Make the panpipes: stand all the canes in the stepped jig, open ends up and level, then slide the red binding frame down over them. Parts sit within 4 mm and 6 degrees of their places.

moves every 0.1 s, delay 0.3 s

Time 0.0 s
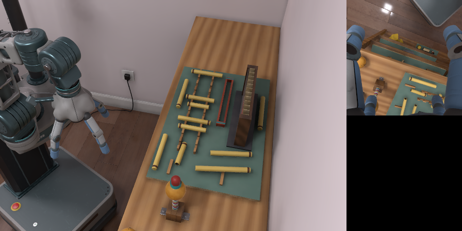C546 R435685412500600500561500579161t500407658i593500658m500593658r407500658e373636444

hold
B500500502
B500500507
B500500516
B500500524
B500500531
B500500538
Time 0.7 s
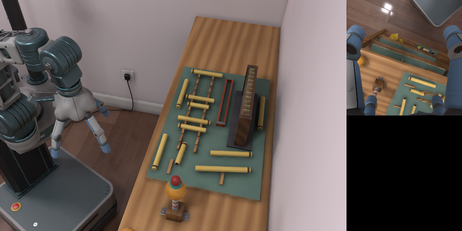C546 R437685414500600500559500581161t500407658i593500658m500593658r407500658e374636445

R501500501 B500500544
B500500550
B500500556
B500500561
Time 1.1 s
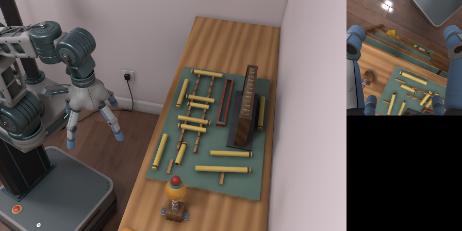C546 R445685425500600500550500587161t500407658i593500658m500593658r407500658e379636448

B500500566
B500500570
B500500574
B500500577
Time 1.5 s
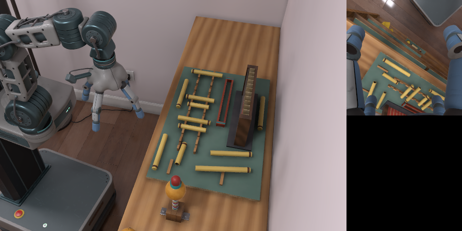C546 R456685444500600500533500594161t500407658i593500658m500593658r407500658e387636455

B500500580
B500500582
B500500583
B500500583
